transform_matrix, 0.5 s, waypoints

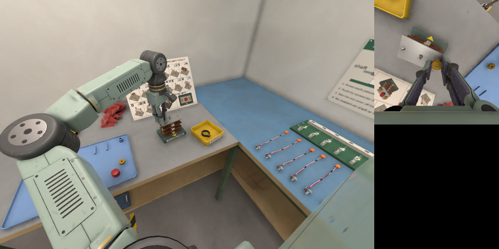R 721 -206 920, 0 0 -100, -47 88 0, 22. Base. Camera 228 -44 1319, 65 -39 -65, -52 -86 0
matrix: -0.885 -0.466 0.003 0.721 -0.466 0.885 -0.001 -0.206 -0.002 -0.003 -1.000 0.920; gripper: 0.022
base: 0.000 0.000 0.000

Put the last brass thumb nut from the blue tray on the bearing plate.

matrix: -0.885 -0.466 0.003 0.721 -0.466 0.885 -0.001 -0.206 -0.002 -0.002 -1.000 0.926; gripper: 0.033
